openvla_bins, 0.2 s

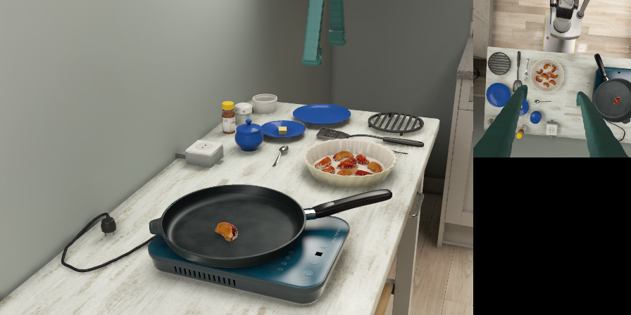R 227 -277 1534, 3 91 42, -43 39 -81, 181. Camera 1646, -4 -91 -41

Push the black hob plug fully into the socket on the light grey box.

99 146 117 131 133 134 189
